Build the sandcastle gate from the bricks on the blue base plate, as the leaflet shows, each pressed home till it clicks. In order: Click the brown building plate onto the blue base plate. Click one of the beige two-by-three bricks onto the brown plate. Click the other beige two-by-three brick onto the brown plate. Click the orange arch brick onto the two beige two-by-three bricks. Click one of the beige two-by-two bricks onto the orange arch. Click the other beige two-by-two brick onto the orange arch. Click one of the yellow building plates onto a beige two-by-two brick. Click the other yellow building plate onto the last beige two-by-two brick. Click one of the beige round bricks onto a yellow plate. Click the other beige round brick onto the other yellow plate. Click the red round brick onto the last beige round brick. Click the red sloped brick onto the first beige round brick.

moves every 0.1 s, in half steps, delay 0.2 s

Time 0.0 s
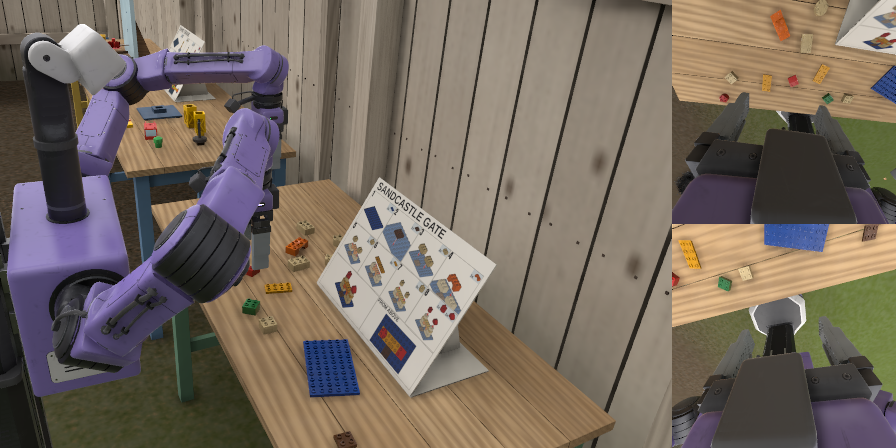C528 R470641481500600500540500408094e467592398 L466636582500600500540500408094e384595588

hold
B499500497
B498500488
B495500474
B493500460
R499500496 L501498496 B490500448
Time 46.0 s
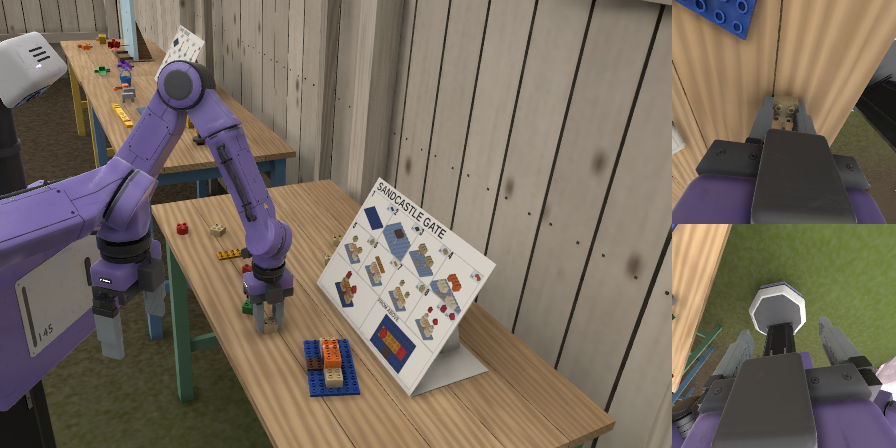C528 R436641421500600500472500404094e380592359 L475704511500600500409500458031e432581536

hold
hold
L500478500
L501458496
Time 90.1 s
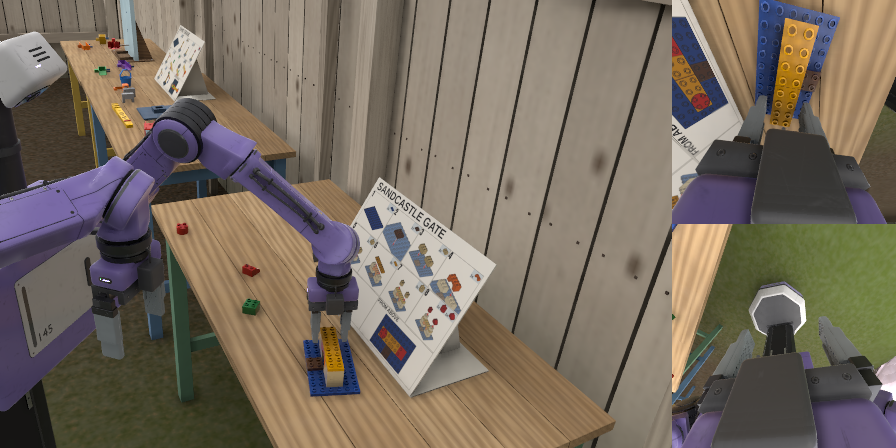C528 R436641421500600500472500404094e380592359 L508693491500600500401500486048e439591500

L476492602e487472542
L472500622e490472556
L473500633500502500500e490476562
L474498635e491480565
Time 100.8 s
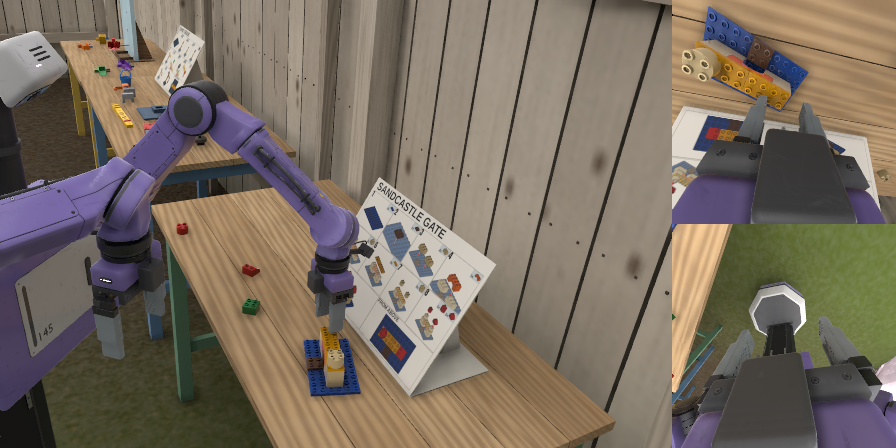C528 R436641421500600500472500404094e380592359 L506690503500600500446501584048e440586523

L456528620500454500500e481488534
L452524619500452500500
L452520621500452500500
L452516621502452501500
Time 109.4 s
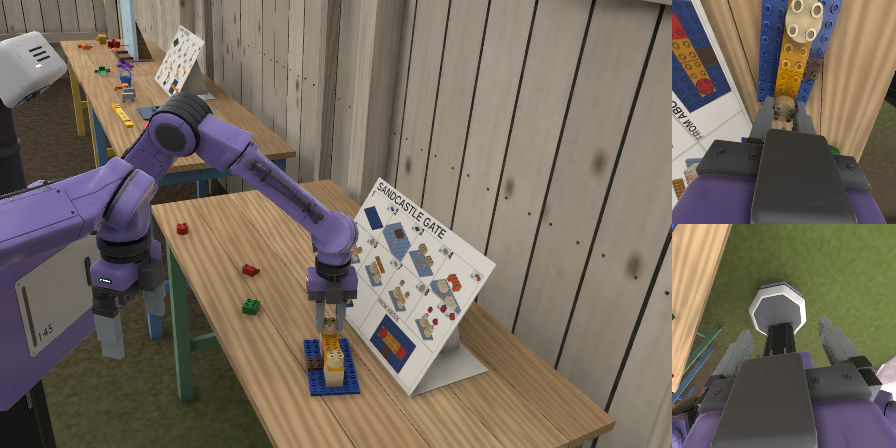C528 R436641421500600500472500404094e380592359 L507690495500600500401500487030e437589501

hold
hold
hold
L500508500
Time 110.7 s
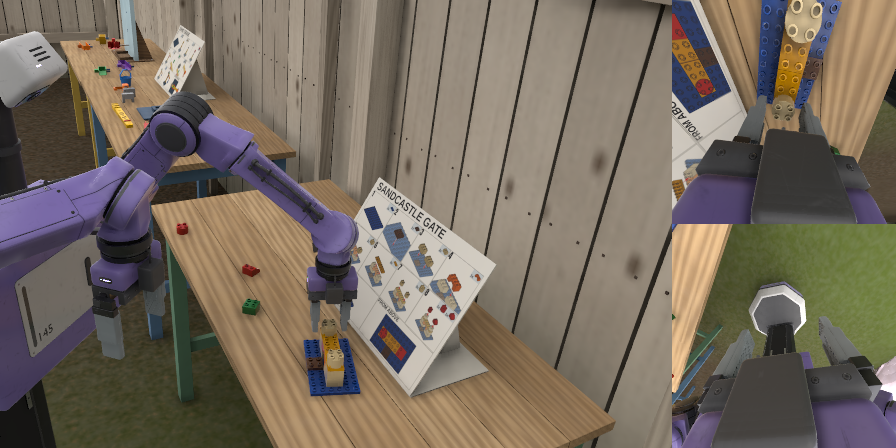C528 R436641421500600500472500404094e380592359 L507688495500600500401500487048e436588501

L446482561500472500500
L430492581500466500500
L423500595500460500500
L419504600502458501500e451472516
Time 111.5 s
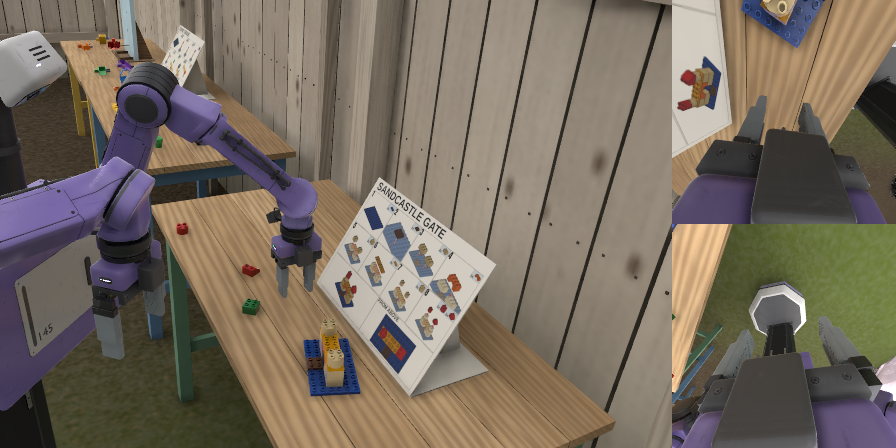C528 R436641421500600500472500404094e380592359 L485685522501600500414501449048e421578507

L426512609499458502500
L428512610502458501500
L427512607502456501500
L427514607502456501500e505498515
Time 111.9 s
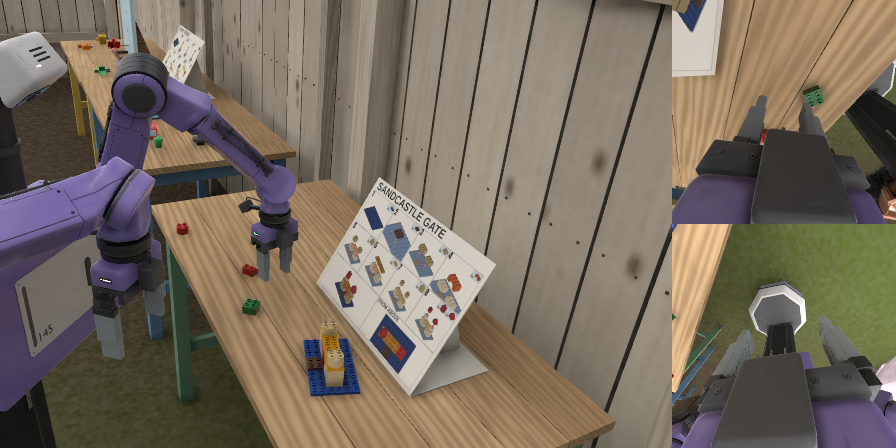C528 R436641421500600500472500404094e380592359 L474687538500600499428500431048e418576511

L427514607502458501500e522506499
L427514607502458501500e536512496
L425512607504458501500e544516501
L423512606503458503500e551518512
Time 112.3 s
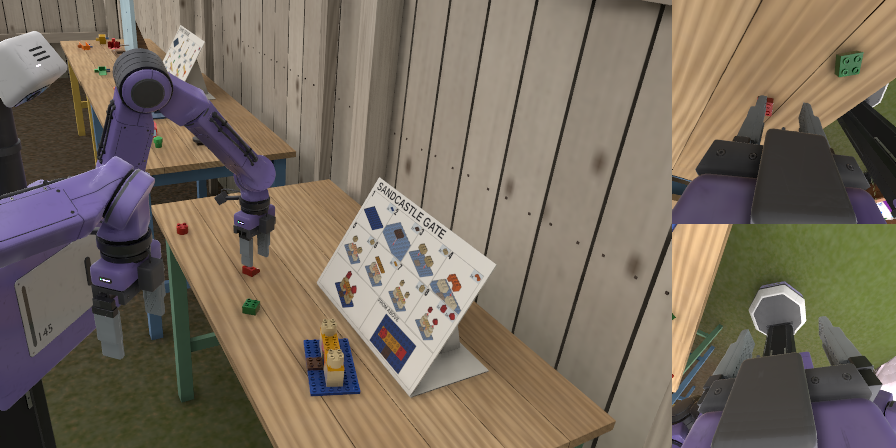C528 R436641421500600500472500404094e380592359 L459689559501600499451500413048e419575516

L419510605501458503500e547516530
L417510604502458501500e536512552
L416508601502458501500
L412508600504458501500
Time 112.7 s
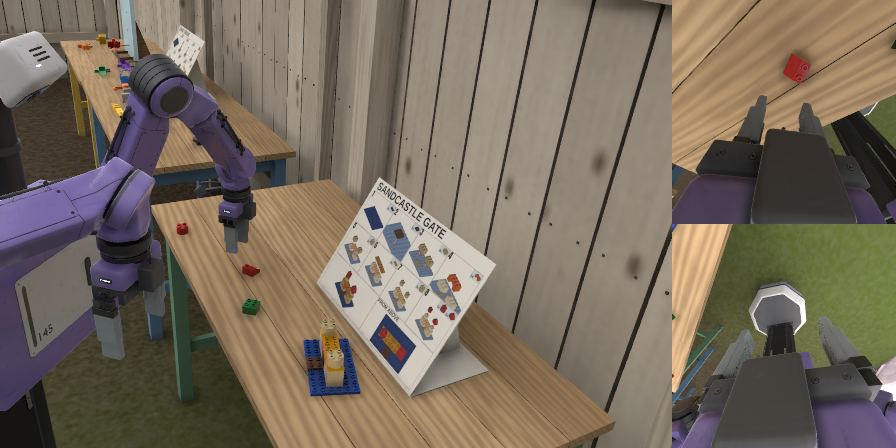C528 R436641421500600500472500404094e380592359 L445691577500600499475499403048e426578521

L409508597501458503500e526518569
L406506593502458501500e526522569
L404504593502458501500
L401502589504458501500
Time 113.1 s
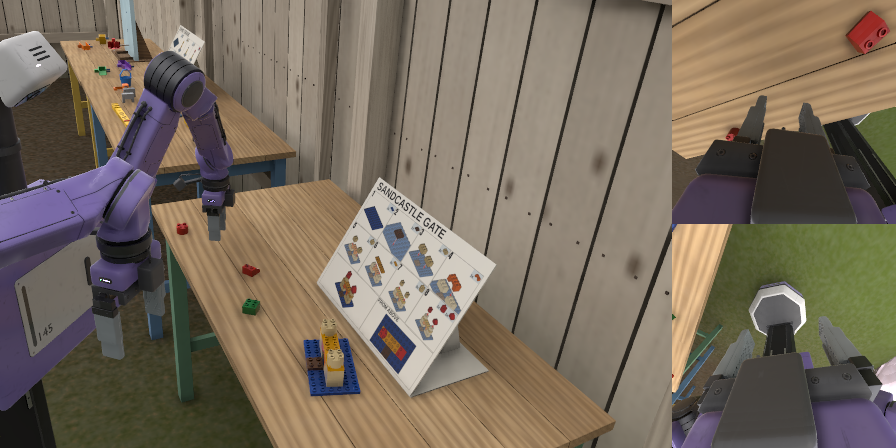C528 R436641421500600500472500404094e380592359 L432693592501600499498499400048e428578531

L399504584501458503500e512528579
L403506578501460503500e513532575
L422512563501466503500e509532567
L445518546502476501500e505528555
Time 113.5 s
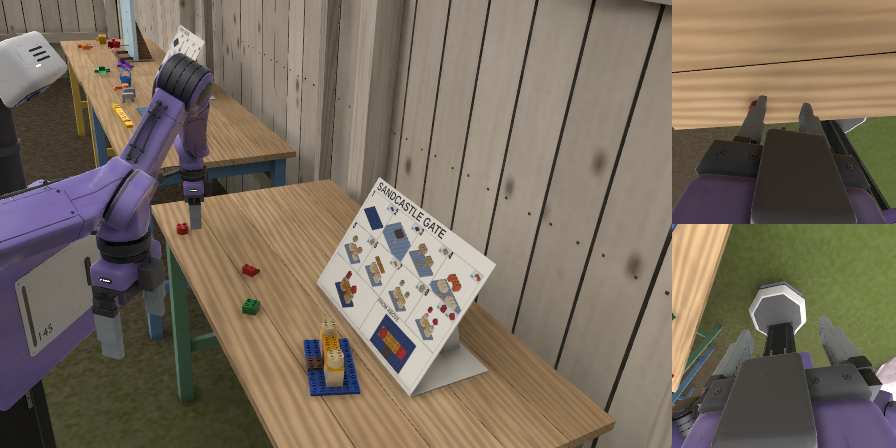C528 R436641421500600500472500404094e380592359 L412694608501600499527499404048e430584548

L467514526502486501500
L485508512
hold
hold
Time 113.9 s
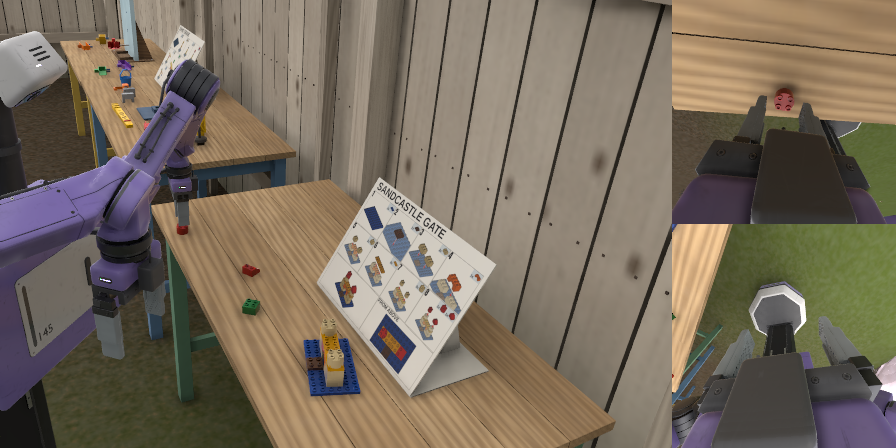C528 R436641421500600500472500404094e380592359 L405696614501600499537499407048e431587555

hold
L501510498
L502522494
L500532494
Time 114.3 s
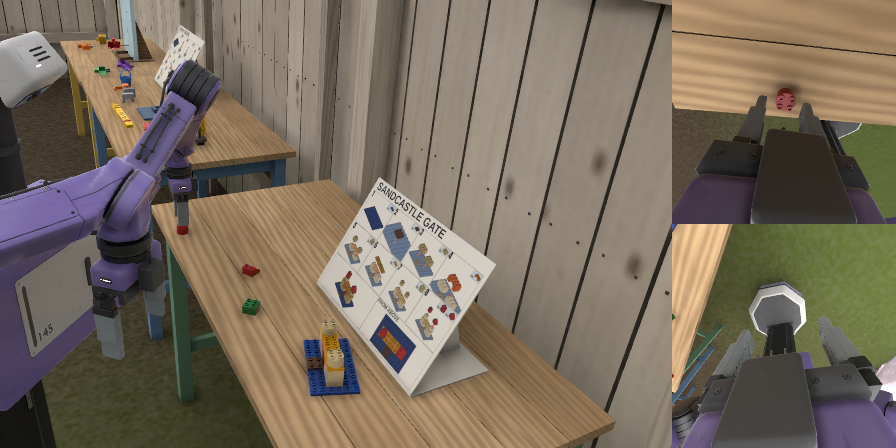C528 R436641421500600500472500404094e380592359 L405697614500600500537500407048e431588556

L501532496
L501526498
L500520500
hold
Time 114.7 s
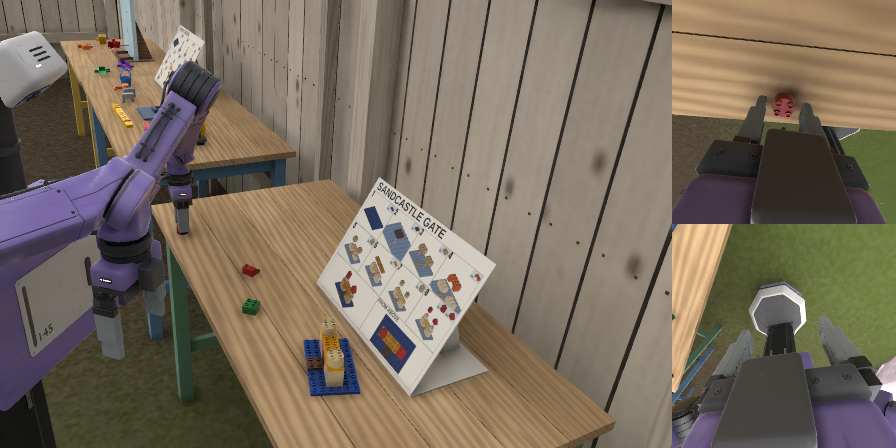C528 R436641421500600500472500404094e380592359 L405702613500600500537500407048e431589558

hold
hold
L500500500500500500460
L500500500500500500460
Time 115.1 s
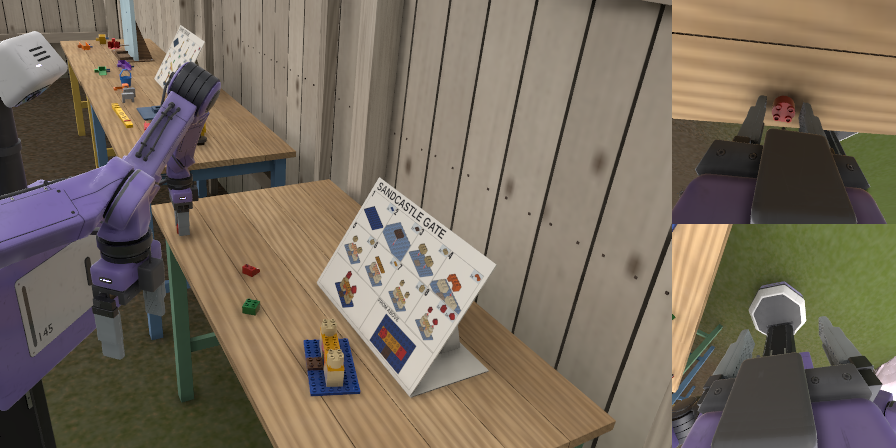C528 R436641421500600500472500404094e380592359 L405704613500600500537500407048e430589560

L500500500500500500469
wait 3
Le511506498
Le523512496
Le532518495
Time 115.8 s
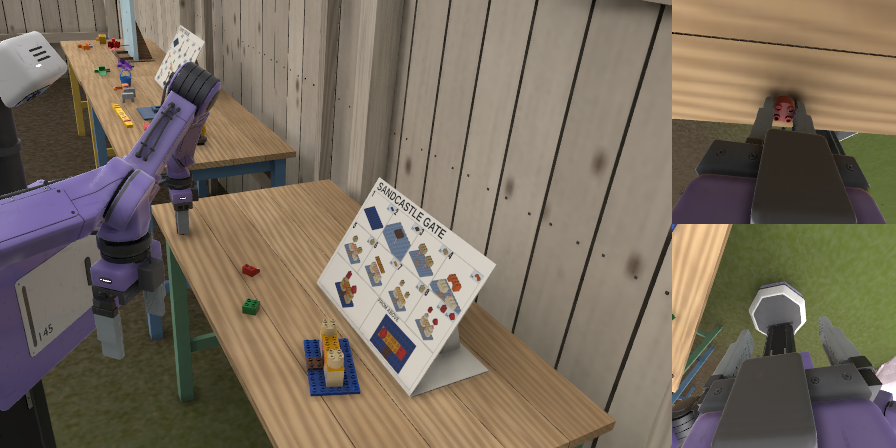C528 R436641421500600500472500404094e380592359 L405704613500600500537500407030e431590560

L503492497e533514486
L510474489
L527460474500502500500
L549456448500504500500
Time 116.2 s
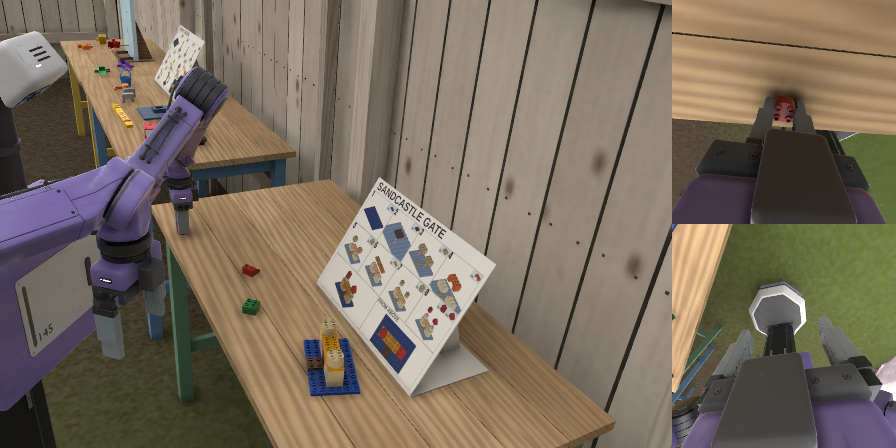C528 R436641421500600500472500404094e380592359 L405703613500600500537500407030e435592559

L571462428500504500500
L585472414500506500500e525480386
L591482408498506499500e520488382
L592488406498506499500e506488385
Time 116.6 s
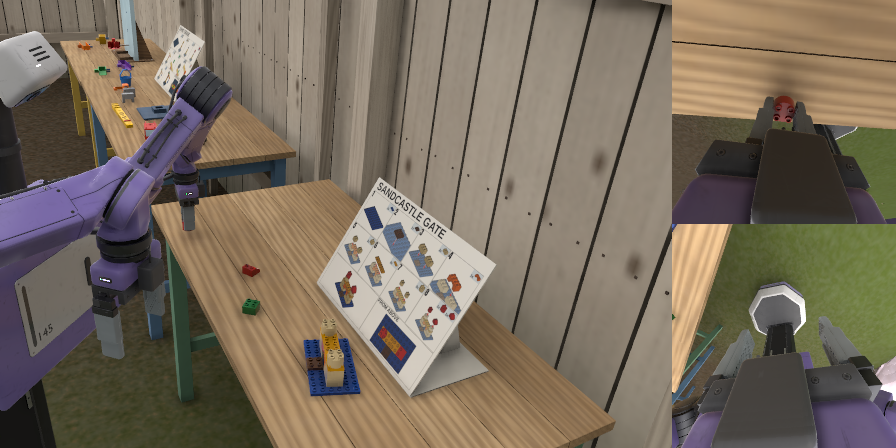C528 R436641421500600500472500404094e380592359 L415696604500600501536501407030e439587541

L593492404498506499500e491488390
L592492406498506499500e486492393
L593494404498506499500e485500395
L593496404498506499500e482506398
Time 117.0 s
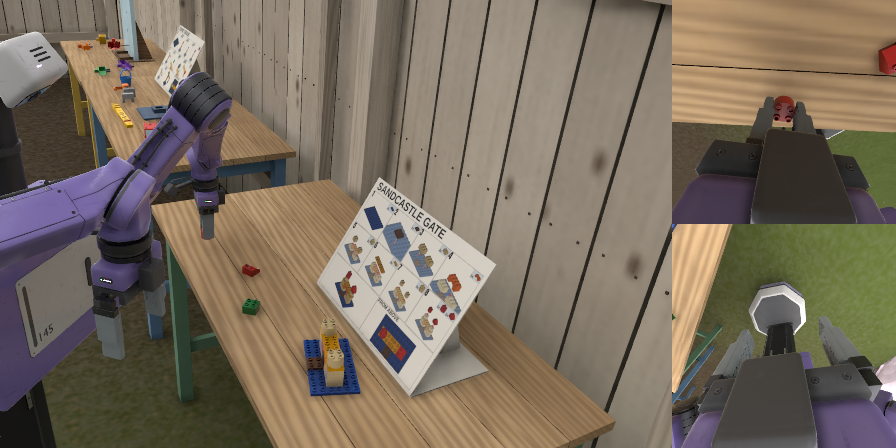C528 R436641421500600500472500404094e380592359 L429694590500600501533501405030e441586525

L593496404499506497500e476510404
L591496401499506497500e466504419
L590494401499506497500e450490443
L590492401498506499500e443476469
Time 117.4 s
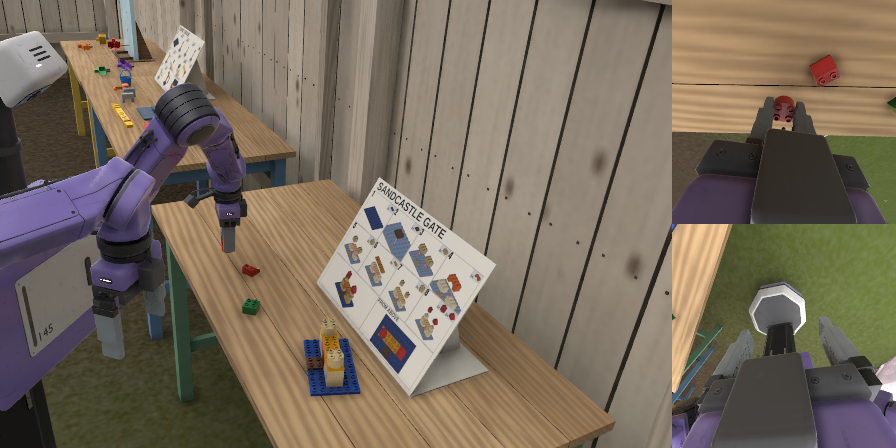C528 R436641421500600500472500404094e380592359 L447693571499600501528501404030e436588502

L590490401496506499500e442472489
L590486401496506499500e449472500
L588484398497506497500e457474508
L585480395499506497500e465476513
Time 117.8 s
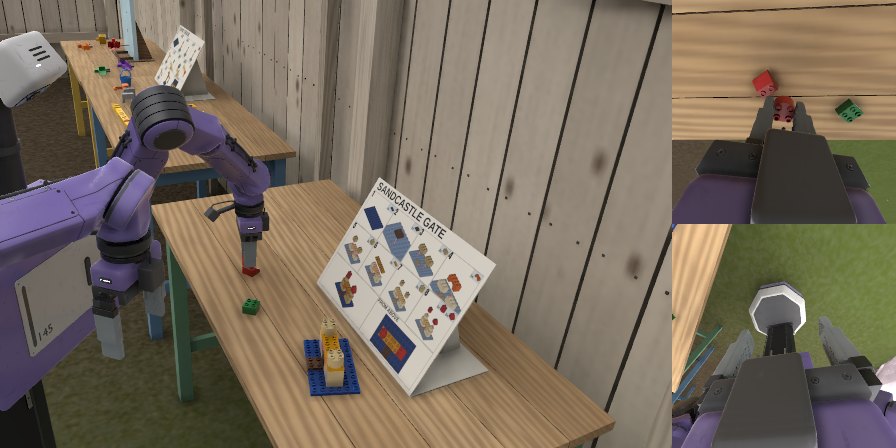C528 R436641421500600500472500404094e380592359 L462692553499600501525501403030e427584497

L582480394499506497500e476480519
L580484391498506499500e488484526
L580484391498506499500e502490529
L582482392496506499500e513496524
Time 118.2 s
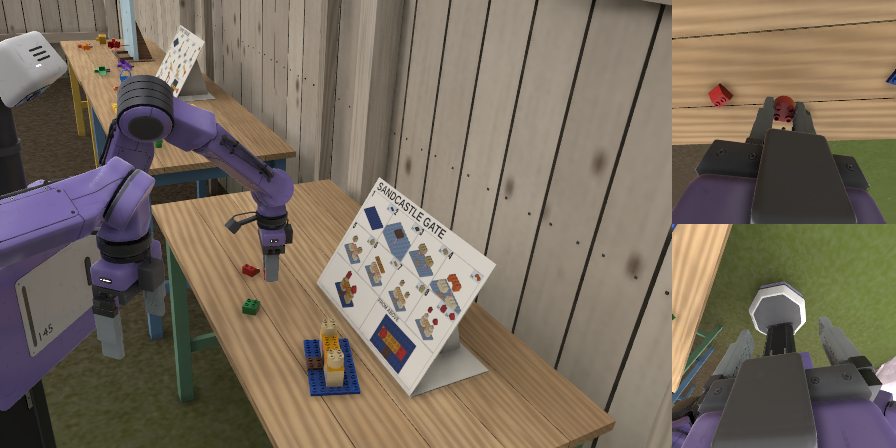C528 R436641421500600500472500404094e380592359 L476689535499600501521501402030e422581499

L583476394497506497500e518500520
L581472395497506497500e525508507
L580468397499506497500e530512507
L578470399498506499500e535520498
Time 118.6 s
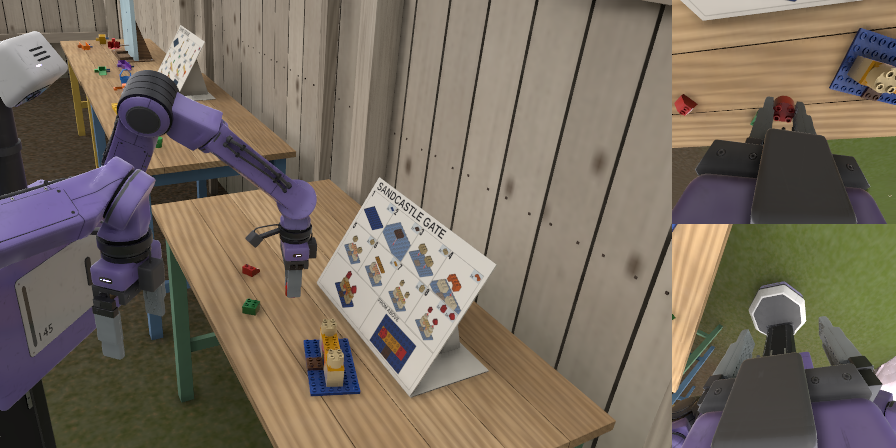C528 R436641421500600500472500404094e380592359 L491686516500600500518501402030e425581502

L572476409498506499500
L557490427
L539502451e530518498
L520510473e523510508
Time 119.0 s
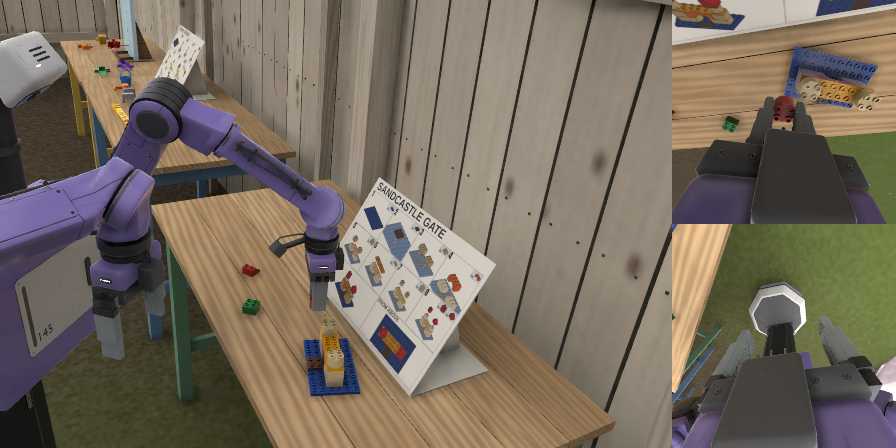C528 R436641421500600500472500404094e380592359 L504681499500600500514500401030e432585500

L508512490e514502514
L503508499
L499506502
L500502500
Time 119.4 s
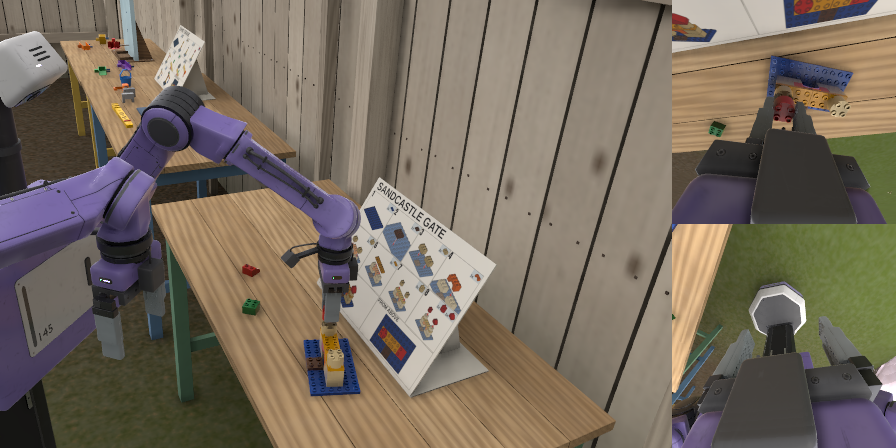C528 R436641421500600500472500404094e380592359 L508682494500600500514500401030e435587502

hold
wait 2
L499502502500502500500
L499506502
L499508502
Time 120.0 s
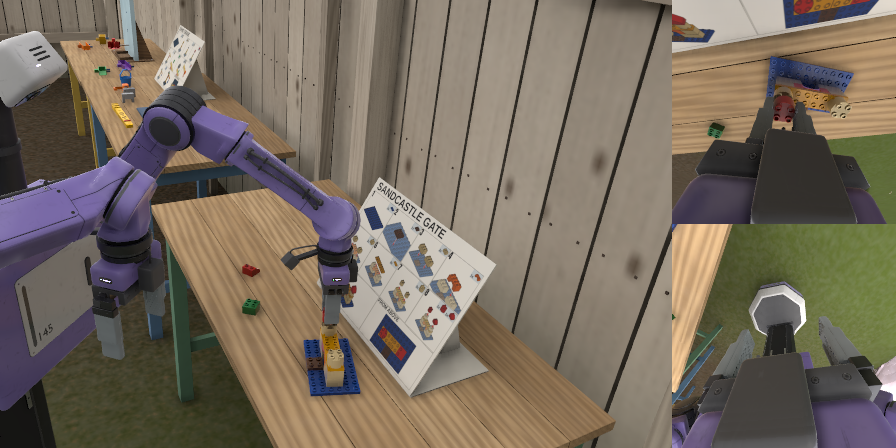C528 R436641421500600500472500404094e380592359 L507683494500600500514500401030e435587502

L500508500
L500506500
L498504499
L497504501
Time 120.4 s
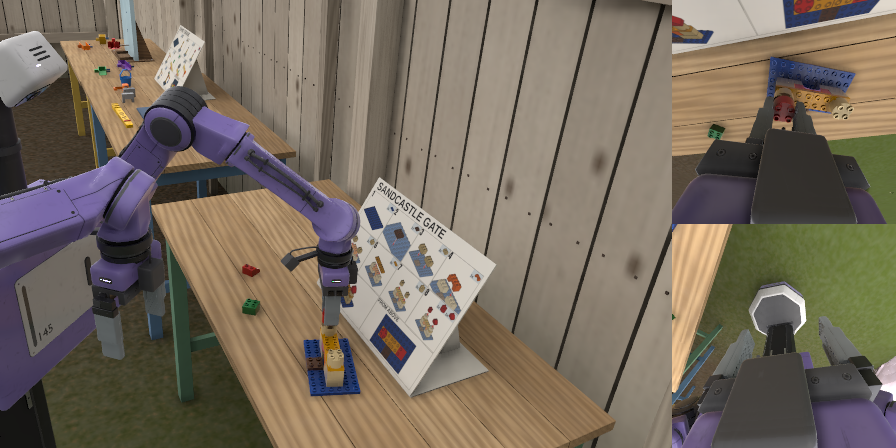C528 R436641421500600500472500404094e380592359 L507684495500600500513500401030e435587502

L500504500
L500508500
L500512500
L500518500
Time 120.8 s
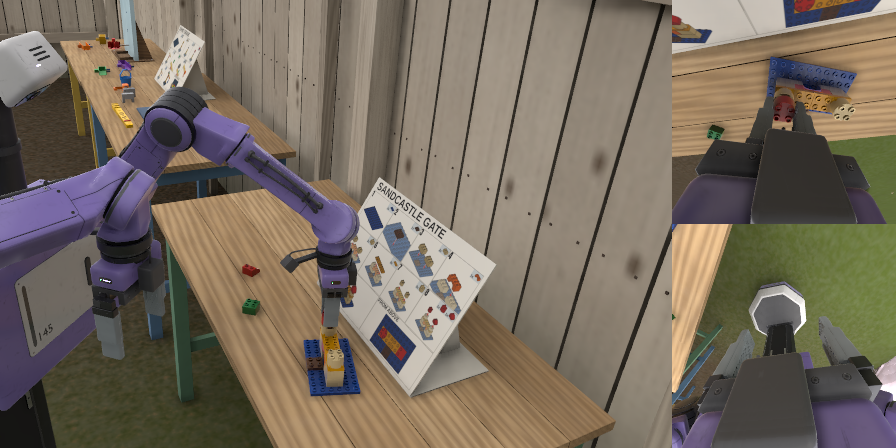C528 R436641421500600500472500404094e380592359 L507685495500600500513500401030e435587502

L500520500
L500520500
hold
hold
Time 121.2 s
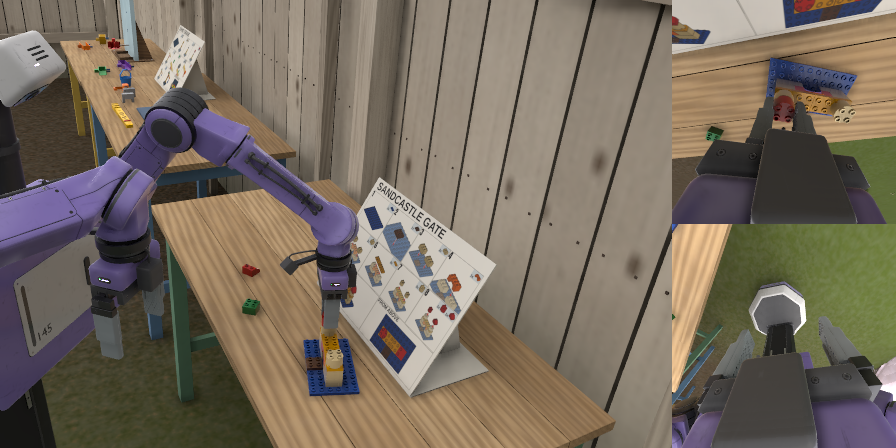C528 R436641421500600500472500404094e380592359 L507686495501600500513500401030e436588502

hold
L499508502
L499502502500500500518
L499500502
L500498500500500500500
hold
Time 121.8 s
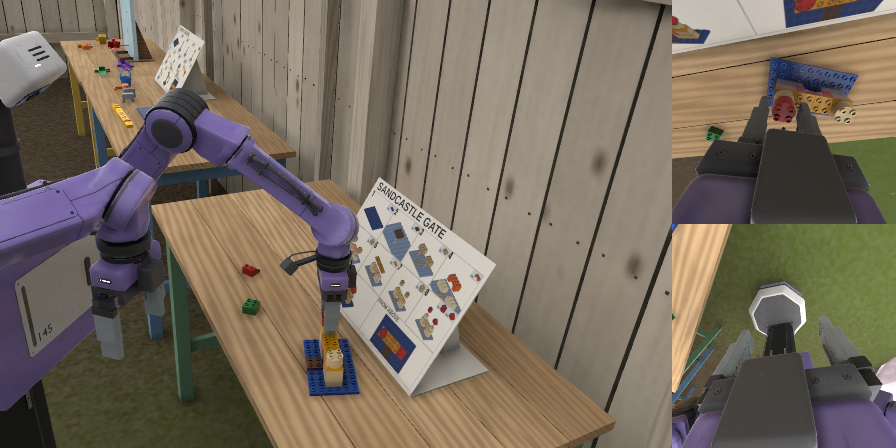C528 R436641421500600500472500404094e380592359 L507686495500600500513500401048e436588502

L500494500
L500480500
L499462504500498500500
L487460519500492500500
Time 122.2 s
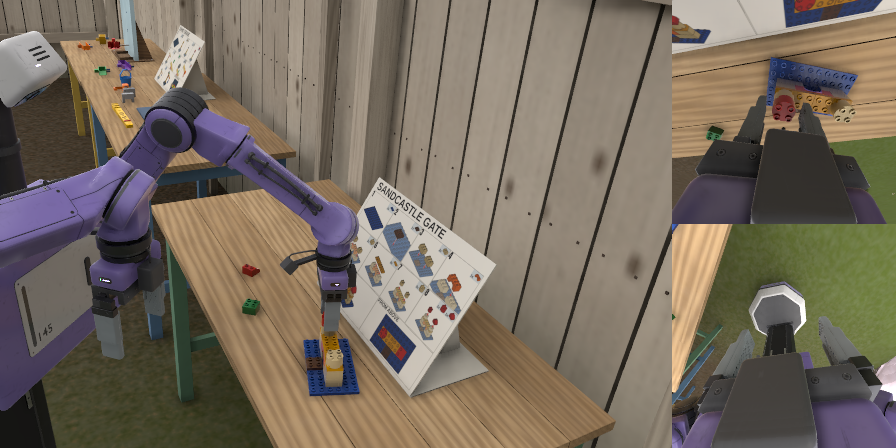C528 R436641421500600500472500404094e380592359 L507686495500600500513500401048e436587502

L473474539500486500500
L454500566500476500500
L441518585500470500500
L428530597499466502500
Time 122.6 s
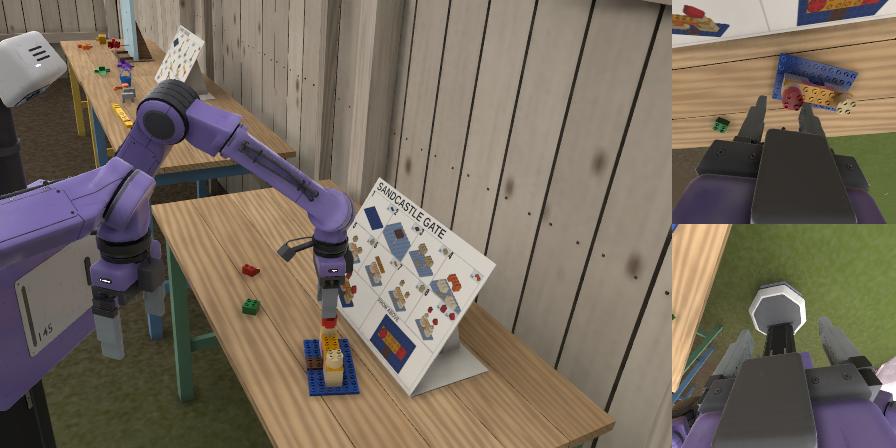C528 R436641421500600500472500404094e380592359 L503680500501600500520500402048e431583504

L423536600499466502500
L425542600502464501500
L432546603502464501500
L442548606502464501500
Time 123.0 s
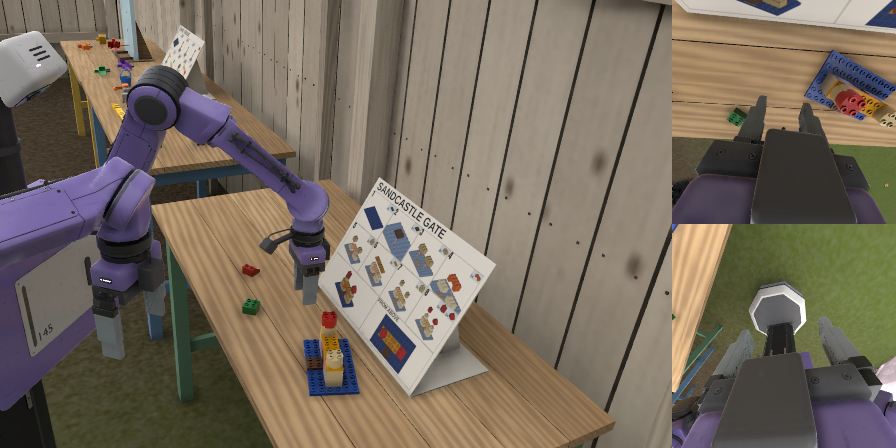C528 R436641421500600500472500404094e380592359 L492685516500600499538499407048e426580508

L447546610500464500500
L447542615500464500500e518502538
L445532616502464501500e515502542
L439518614502464501500e503498539
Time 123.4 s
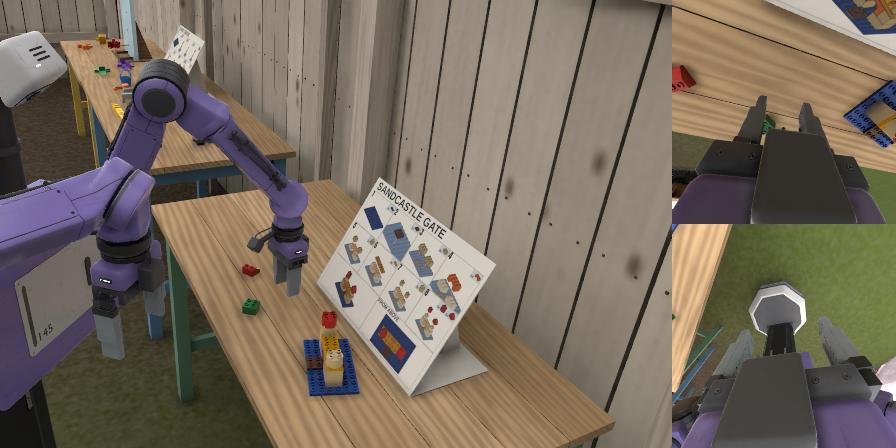C528 R436641421500600500472500404094e380592359 L481694537501600499560499420048e427578516

L430506609502464501500
L424494602502464501500
L422488591502468501500e480490520
L431492571502472501500e489496507
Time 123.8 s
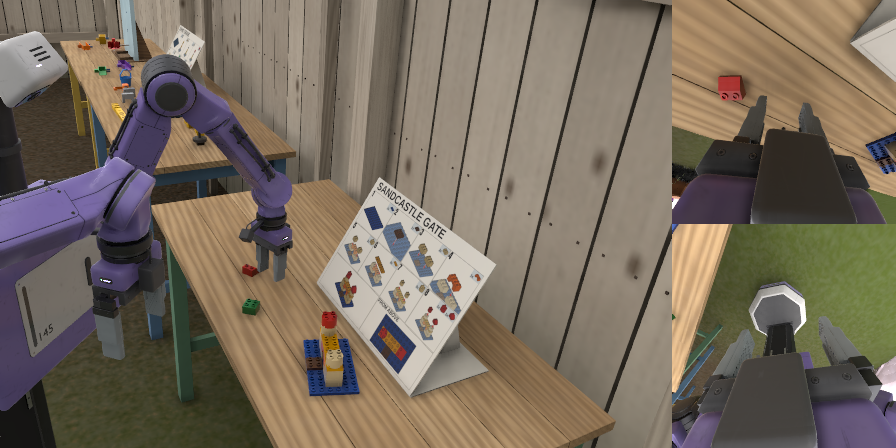C528 R436641421500600500472500404094e380592359 L470697554500600499574499433048e427578522

L450502550502480501500e501500503
L473506528502488501500
hold
hold
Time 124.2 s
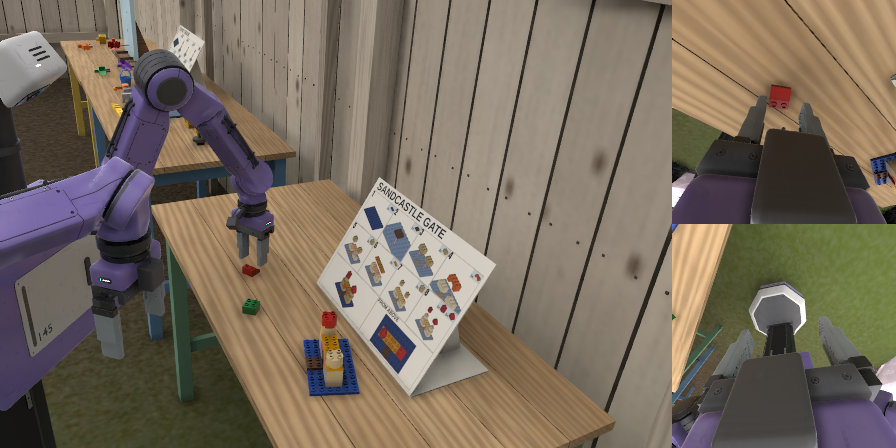C528 R436641421500600500472500404094e380592359 L459696566500600500584499446048e424577525

L500498500
hold
hold
hold
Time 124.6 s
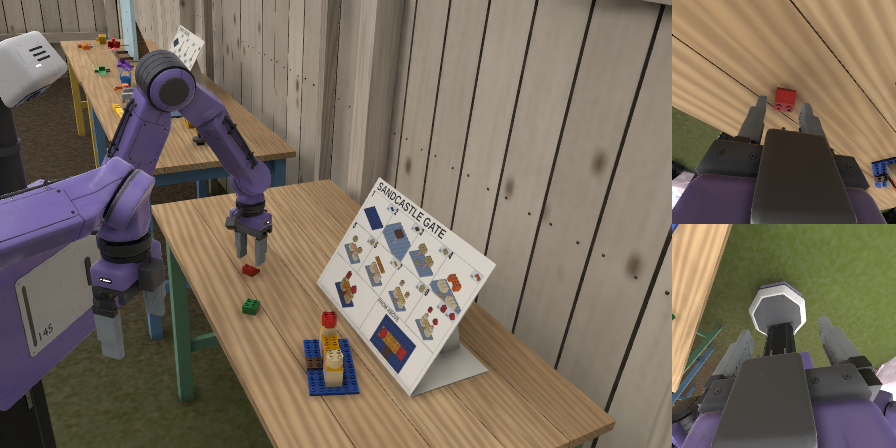C528 R436641421500600500472500404094e380592359 L458696567500600500585500447048e425577526

L501514498
L501526496
L501538496
L501538498
L500530500
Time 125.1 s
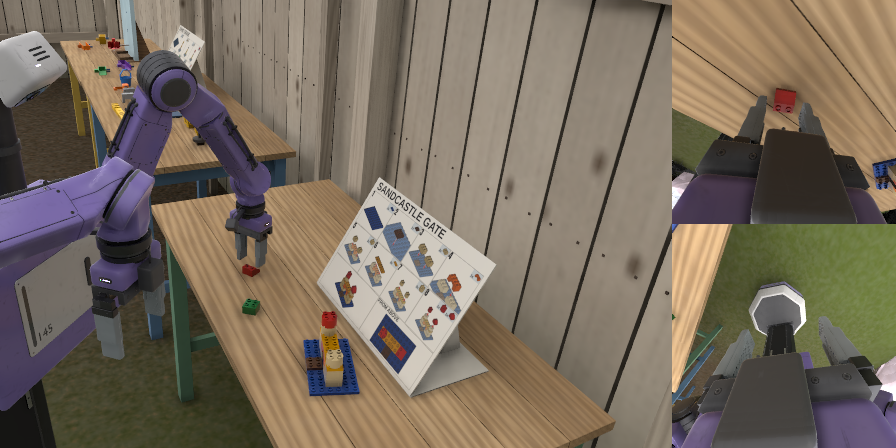C528 R436641421500600500472500404094e380592359 L458698567500600500585500447048e426577527

L498520499
L500510500
hold
hold
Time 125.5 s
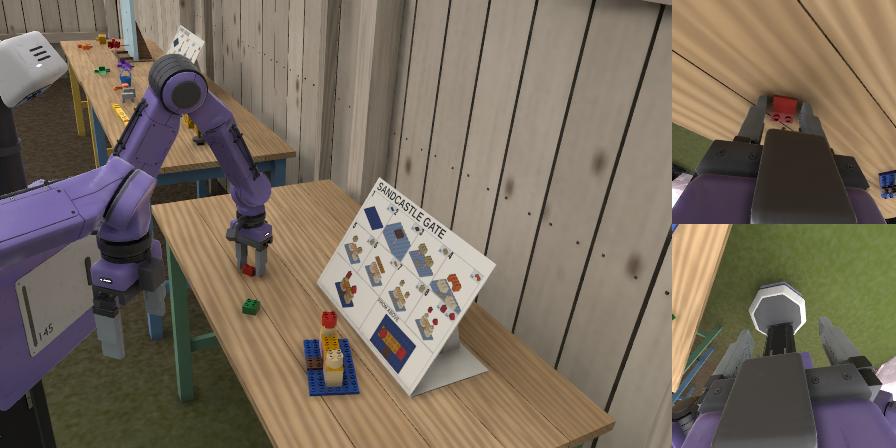C528 R436641421500600500472500404094e380592359 L459704567500600500585500447048e430579530

L500500500500500500460
L498500499500500500460
L498500499500500500467
hold
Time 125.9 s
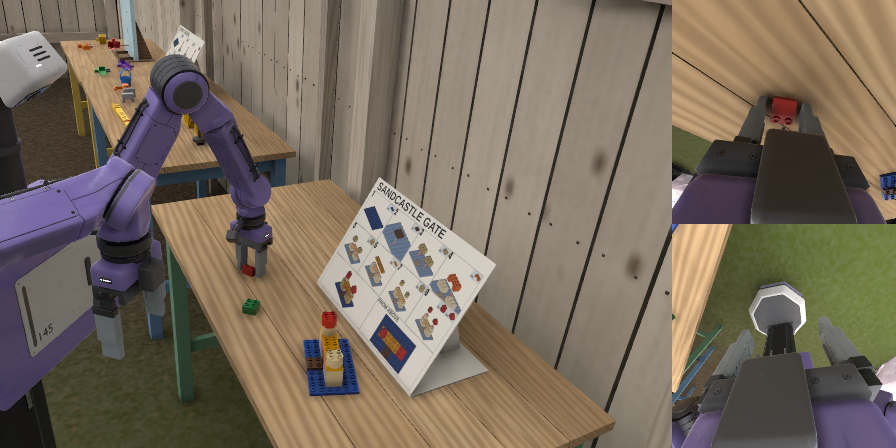C528 R436641421500600500472500404094e380592359 L459705567500600500585500447031e430579531

hold
hold
L507484498500508500500
L515472495500516500500
L537468486500528500500
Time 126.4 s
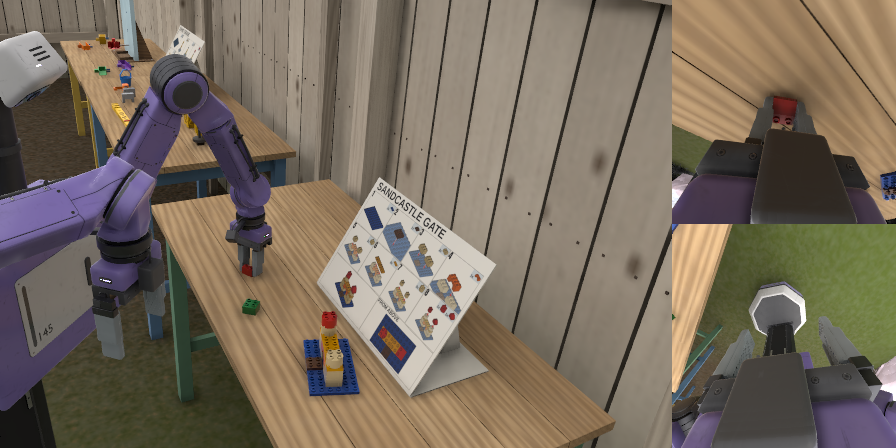C528 R436641421500600500472500404094e380592359 L458705567500600500585500447031e430579531

L555480478500536500500
L572496471500542500500
L576508466500546500500
L577514464500548500500
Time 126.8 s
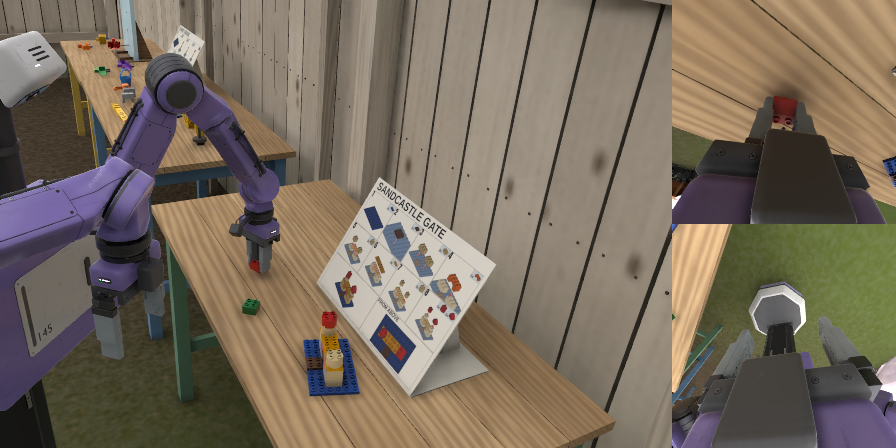C528 R436641421500600500472500404094e380592359 L465700564500600500574500433031e428578528

L576516462500548500500
L575516459498546499500
L574514455498546499500
L570508449498546499500
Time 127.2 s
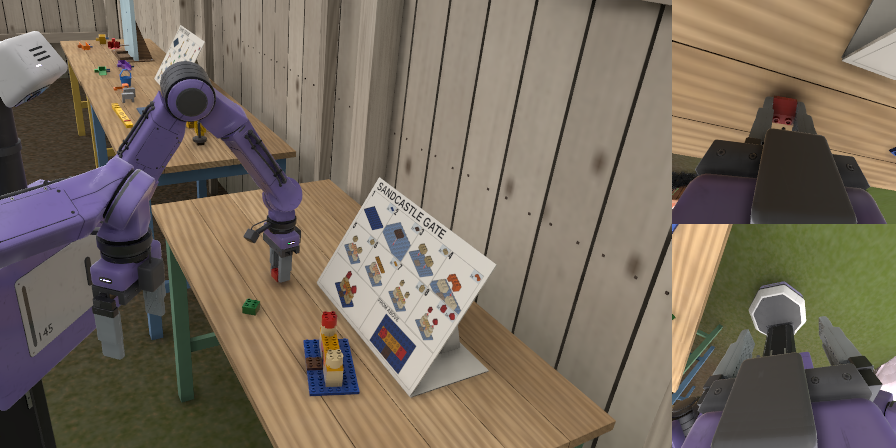C528 R436641421500600500472500404094e380592359 L481703557499600500549501413031e436583528

L566500443501546498500
L555486437501546498500
L544474433501546498500
L527462431498548499500
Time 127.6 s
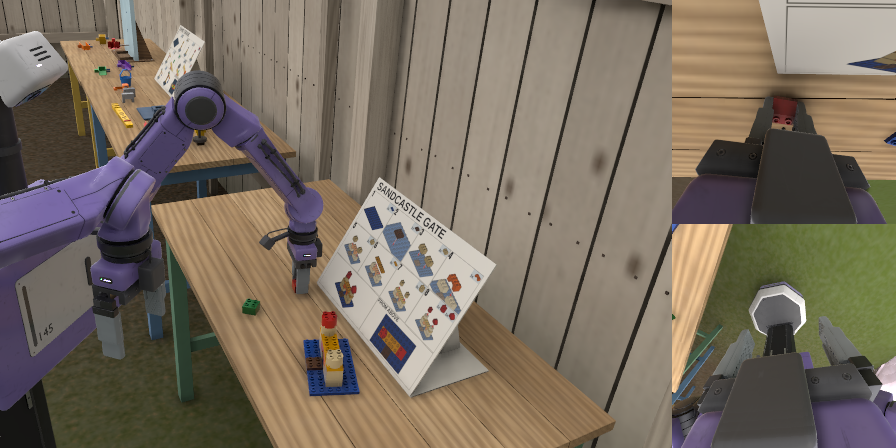C528 R436641421500600500472500404094e380592359 L492703547500600501522501402031e440586526

L517452432498546499500
L507446434500546500500
L501442434500546500500
L496442435499548502500e462478482
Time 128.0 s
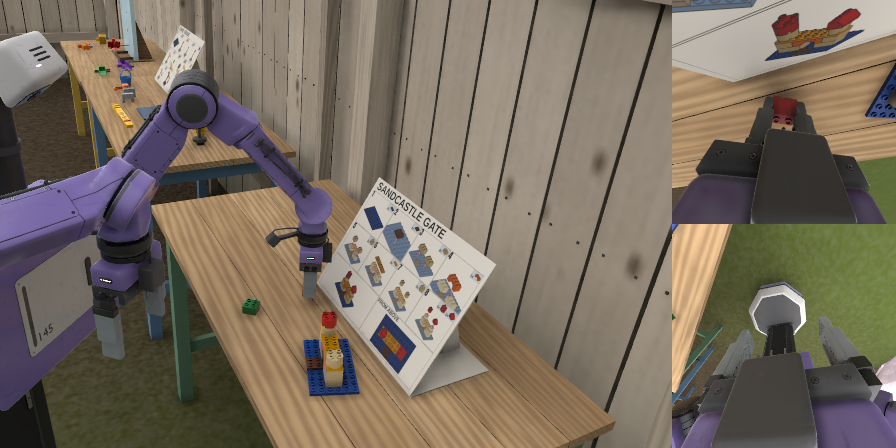C528 R436641421500600500472500404094e380592359 L496696535500600500493500400031e436583523

L498442435499548502500
L505446434500546500500
L514452433500546500500
L527464431500546500500
